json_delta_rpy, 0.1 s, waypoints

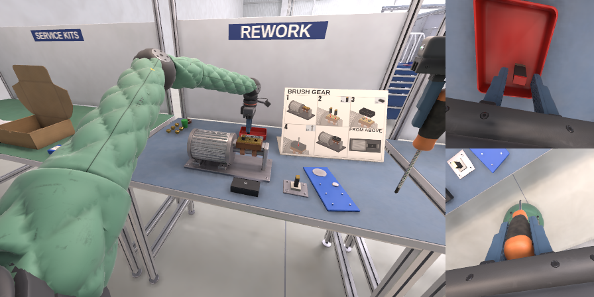R 578 -68 333, 1 0 -100, 4 -100 0, 29. L 989 467 49, 0 0 -100, -95 -30 0, 36. Base. Camera 139 53 449, 72 49 -49, 56 -83 0

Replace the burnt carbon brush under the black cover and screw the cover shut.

{"right": {"position": {"x": 0.3, "y": 0.5, "z": 0.0}, "rotation": {"roll": -0.2, "pitch": 0.2, "yaw": 0.6}, "grip": 0.00}, "left": {"position": {"x": -9.3, "y": -10.0, "z": 58.3}, "rotation": {"roll": 0.2, "pitch": -0.3, "yaw": 0.2}}, "base": {"forward": -0.1, "left": 0.5, "turn_left": 0.0}}
